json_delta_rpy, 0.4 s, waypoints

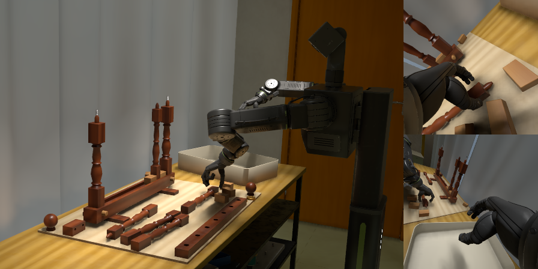R 493 -359 274, -1 40 -92, 77 59 25, 45, tips 13 11 105, 20 68 106, 5 68 106, -8 34 56, -18 33 50. L 494 13 51, 0 0 -100, -100 0 0, 44, tips 13 -11 105, 20 -68 106, 5 -68 106, -8 -34 55, -18 -33 50. Base. Camera -300 1967 658, 39 -90 -19, -91 -41 4

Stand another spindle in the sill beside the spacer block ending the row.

{"right": {"position": {"x": 0.3, "y": 0.5, "z": -0.1}, "rotation": {"roll": -0.2, "pitch": 0.0, "yaw": -0.4}, "grip": 0.56, "thumb": {"thumb_x": 0.0, "thumb_y": 0.1, "thumb_z": 0.0}, "index": {"index_x": 0.0, "index_y": 0.2, "index_z": 0.0}, "middle": {"middle_x": 0.0, "middle_y": 0.1, "middle_z": 0.0}, "ring": {"ring_x": 0.0, "ring_y": 0.1, "ring_z": -0.6}, "little": {"little_x": 0.1, "little_y": 0.0, "little_z": 0.0}}, "left": {"position": {"x": 0.0, "y": 0.0, "z": -26.0}, "rotation": {"roll": 0.4, "pitch": 0.0, "yaw": 0.4}, "thumb": {"thumb_x": 0.1, "thumb_y": 0.3, "thumb_z": 0.0}, "index": {"index_x": 0.0, "index_y": -0.2, "index_z": 0.0}, "middle": {"middle_x": 0.0, "middle_y": 0.8, "middle_z": -0.1}, "ring": {"ring_x": 0.0, "ring_y": -0.1, "ring_z": -0.8}, "little": {"little_x": -0.2, "little_y": -0.2, "little_z": -0.4}}, "base": {"forward": 0.1, "left": 0.1, "turn_left": 0.0}}
